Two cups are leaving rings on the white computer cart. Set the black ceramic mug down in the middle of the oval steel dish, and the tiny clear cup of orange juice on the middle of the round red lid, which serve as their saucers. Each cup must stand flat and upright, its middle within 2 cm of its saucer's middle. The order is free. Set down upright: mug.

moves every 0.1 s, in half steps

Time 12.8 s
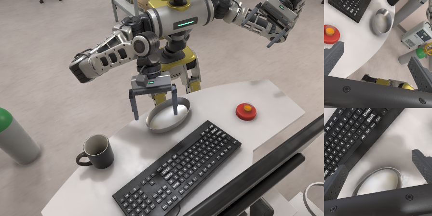C549 R487634357507591458400505493110e427622404 L578611429429550451430462561110e631646491

R396500459508524503500
R396498459506526503500
R396498459506526503500
R398498459506526503500
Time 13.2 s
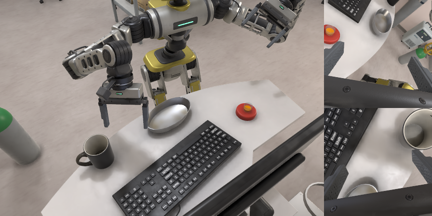C549 R464634348498593463401503512110e420621408 L578611430429550450430462561110e631646491

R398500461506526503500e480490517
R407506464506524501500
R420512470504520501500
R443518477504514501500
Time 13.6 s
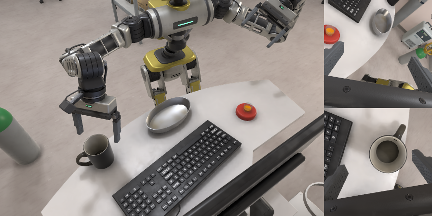C549 R445636341492594468404501528110e417620411 L578611429429550450430462561110e631646491

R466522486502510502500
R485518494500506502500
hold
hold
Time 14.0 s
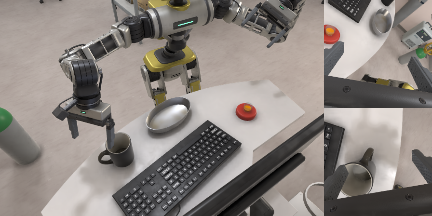C549 R442639339490595469405500532110e416621411 L578611429429550451430462561110e631646491

hold
hold
R514500500
R533502502500502500500
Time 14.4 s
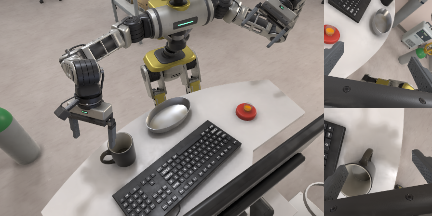C549 R443639339490595469405500532110e416621411 L578611429429550450430462561110e631646491

R555502503
R567506504500502500500
R567522504502502500500
R555540505502502500500
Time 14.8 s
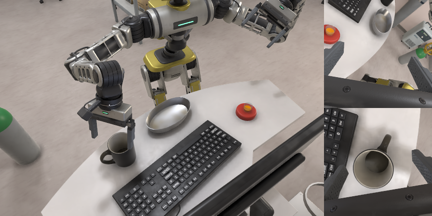C549 R456641340489595470406500534110e422622407 L578611430429550451430462561110e631646491

R533552502500502500500
R510556501
R500550500500502500500
R500538500
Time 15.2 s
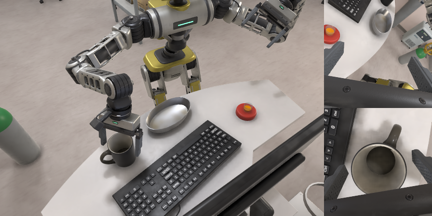C549 R460653340488595470406500535110e421626407 L578611429429550451430462561110e631646491

R502526500
R500518500
R498508500
hold
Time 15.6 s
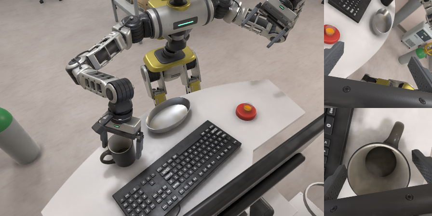C549 R460656340488595470406500535110e421627408 L578611429429550451430462561110e631646491

hold
hold
R500500500500500500460
R500500500500500500460
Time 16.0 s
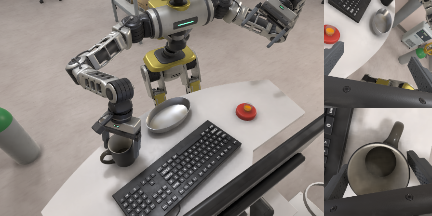C549 R460656341489595470406500535094e421627408 L578611429429550451430462561110e631646491

R500500500500500500473
hold
hold
hold
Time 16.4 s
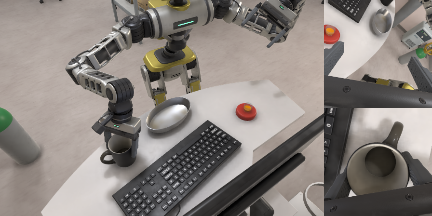C549 R460656341488595470406500535079e421627408 L578611429429550451430462561110e631646491

R500490500
R500478502
R504460503
R511446511500498500500
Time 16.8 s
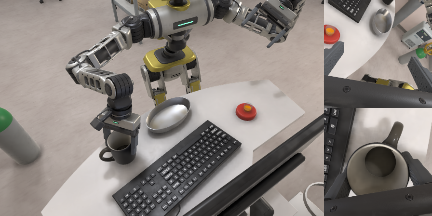C549 R461651341489595470406500535079e421626407 L578611429429550451430462561110e631646491

R527434525500492500500
R542434541498488500500e508470497
R558452557498486500500e498466502
R567474570500484500500e497462504
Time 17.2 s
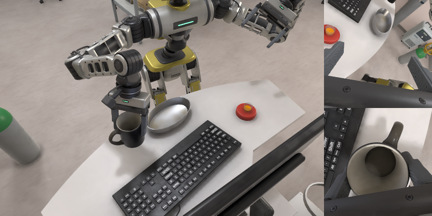C549 R471640351491595469404500526079e423620406 L578611429429550451430462561110e631646491

R572490575502484500500e500470502
R572498575502486500500e506472499
R576500575500484500500e515474494
R574500575500484500500e521474491
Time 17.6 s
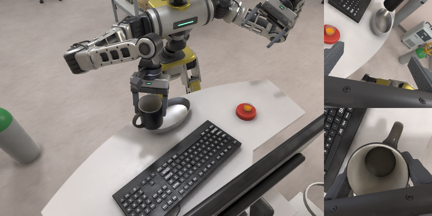C549 R486639367495595468401499515079e424613406 L578611429429550451430462561110e631646491

R570502572502486500500e523472491
R560502563502488498500e523468493
R549508550500490498500e523478493
R539512539500492500500
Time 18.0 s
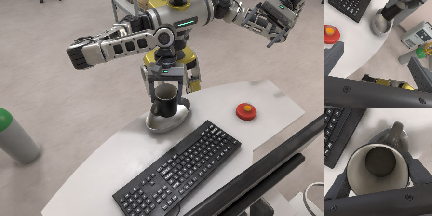C549 R497640379498595468400500507079e429608404 L578611429429550451430462561110e631646491

R525514525500494500500
R514512512500496500500
R505506505
hold
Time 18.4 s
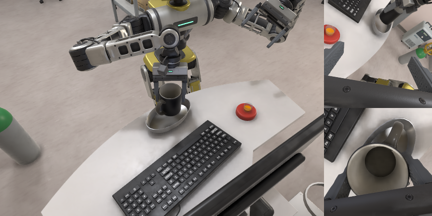C549 R501643383499595468400500504079e431608403 L578611429429550451430462561110e631646491

hold
hold
R500508500
R500518500
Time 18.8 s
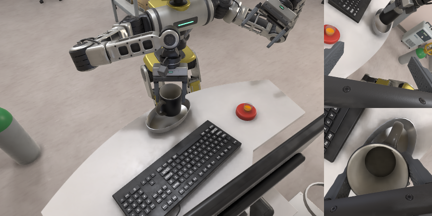C549 R501645382499595468400500504079e431609403 L578611429429550451430462561110e631646491

R500528500
R500534502
R500532502
R500528500
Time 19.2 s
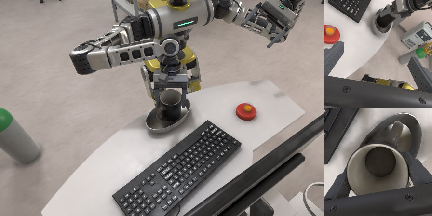C549 R501652383499595468400500504079e431612403 L578611429429550451430462561110e631646491

R500522500
R500516502
R500510502
R500506500
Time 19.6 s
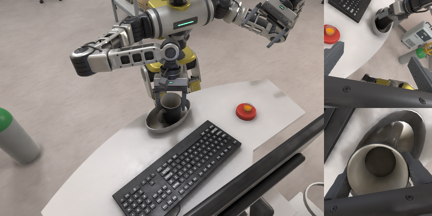C549 R501655383499595468400500504079e430613403 L578611429429550451430462561110e631646491

hold
hold
R498502500500500500525
hold
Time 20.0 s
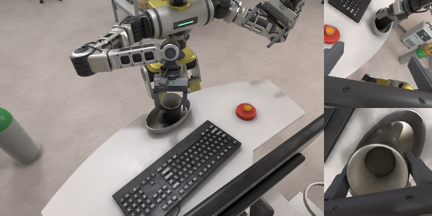C549 R501656383499595468400500504100e430614403 L578611429429550451430462561110e631646491

hold
hold
R502494500
R500482500
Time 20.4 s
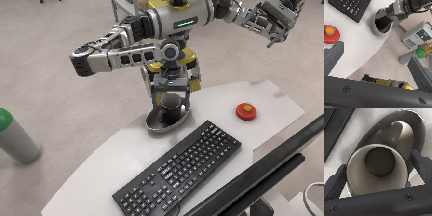C549 R501655383499595468400500504104e430614403 L578611429429550451430462561110e631646491

R500462500
R500440500
R499422506
R494414517e501452510
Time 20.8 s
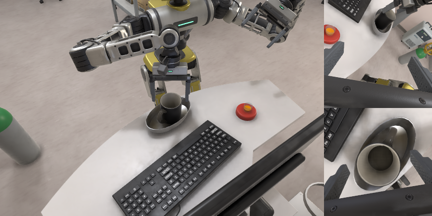C549 R500641383499595468400500504104e431609403 L578611429429550451430462561110e631646491

R486422532e491434523
R480436545e480438531
R480456545e479454529
R484476534e485472522
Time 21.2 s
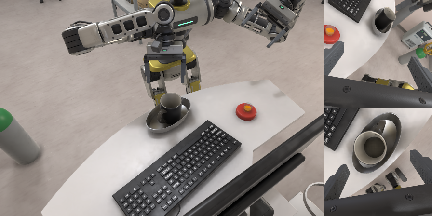C549 R497629391499595468400500504104e428597408 L578611430429550451430462561110e631646491

R491490521
hold
hold
hold
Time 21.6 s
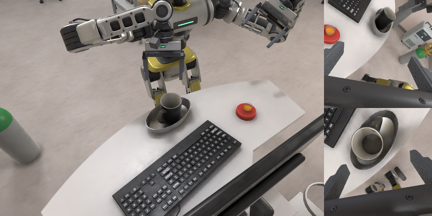C549 R496628394499595468400500504104e427595410 L578611429429550451430462561110e631646491

hold
hold
hold
hold
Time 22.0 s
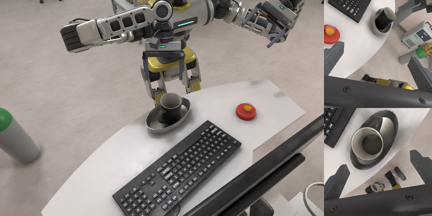C549 R496628394499595468400500504104e427595410 L578611429429550451430462561110e631646491

hold
hold
hold
hold
